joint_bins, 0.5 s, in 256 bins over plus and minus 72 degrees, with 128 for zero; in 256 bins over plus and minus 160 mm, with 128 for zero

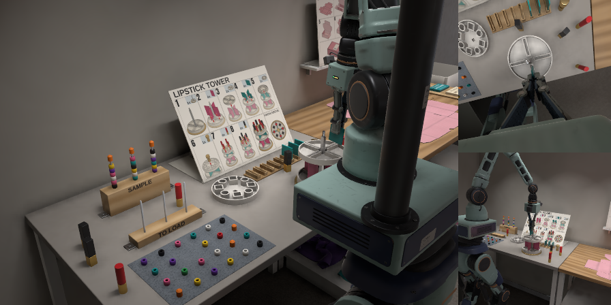R joints 27 16 -21 130 18 33 -62, 303 -253 937, 9 1 -100, 0 -100 -1, 3. Torso joints 369. Base. Camera -368 711 1408, 69 -58 -43, -65 -76 -3

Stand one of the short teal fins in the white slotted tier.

131 133 131 129 133 123 123 1 128 128 128 128
